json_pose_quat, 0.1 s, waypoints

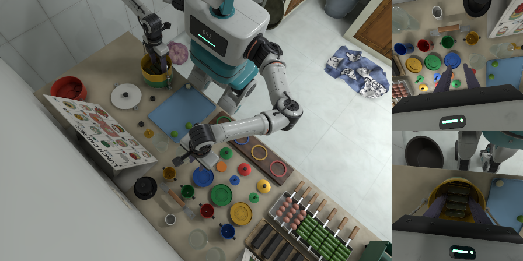R 283 -177 82, 0 1 -100, 8 100 1, 71. L 540 320 178, 0 0 -100, 0 -100 0, 36. Base. Camera 750 466 1045, -32 -26 -91, -69 73 4
{"right": {"position": [0.283, -0.177, 0.082], "rotation": [0.001, 0.038, 0.999, 0.003], "gripper": 0.071}, "left": {"position": [0.540, 0.320, 0.178], "rotation": [0.002, 1.000, 0.000, 0.001], "gripper": 0.036}, "base": [0.000, 0.000, 0.000]}

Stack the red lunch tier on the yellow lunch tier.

{"right": {"position": [0.284, -0.177, 0.120], "rotation": [0.001, 0.037, 0.999, -0.002]}, "left": {"position": [0.540, 0.319, 0.178], "rotation": [-0.003, 1.000, 0.000, 0.000]}}
